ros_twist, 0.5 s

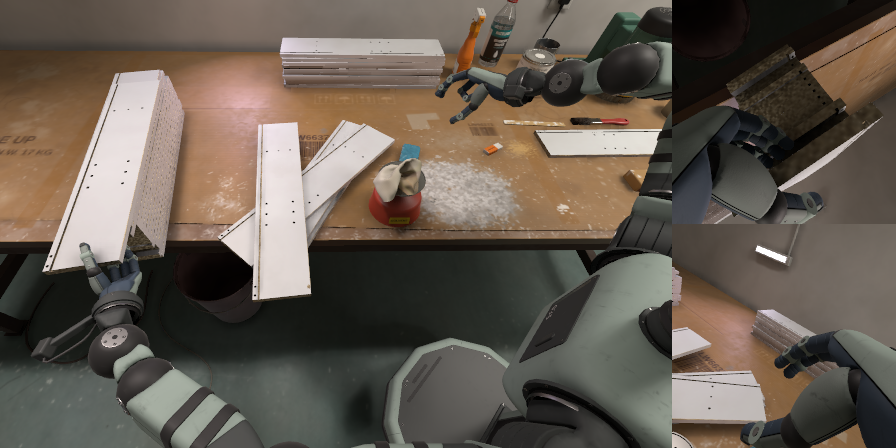R 504 -216 1043, 48 35 -81, 84 -45 30, 54, tips 12 6 105, 20 72 105, 6 73 106, -9 33 56. L 758 449 952, 88 -17 44, -39 27 88, 44, tips 13 -11 104, 17 -67 106, 4 -68 105, -10 -68 102. Camera 271 369 1428, 40 -43 -81, -72 -69 2

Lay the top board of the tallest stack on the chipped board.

right_twist: {linear: {x: 0.000, y: 0.000, z: 0.000}, angular: {x: 0.00, y: 0.00, z: 0.00}}
right_gripper: {position: 0.054}
right_thumb: {thumb_x: 0.000, thumb_y: 0.000, thumb_z: 0.000}
right_index: {index_x: 0.000, index_y: 0.000, index_z: 0.000}
right_middle: {middle_x: 0.000, middle_y: 0.000, middle_z: 0.000}
right_ring: {ring_x: 0.000, ring_y: 0.000, ring_z: 0.000}
left_twist: {linear: {x: -0.001, y: 0.000, z: 0.000}, angular: {x: 0.00, y: 0.00, z: 0.00}}
left_gripper: {position: 0.028}
left_thumb: {thumb_x: 0.000, thumb_y: -0.016, thumb_z: 0.001}
left_index: {index_x: 0.000, index_y: 0.019, index_z: 0.000}
left_middle: {middle_x: 0.000, middle_y: 0.017, middle_z: 0.000}
left_ring: {ring_x: 0.000, ring_y: 0.016, ring_z: 0.000}
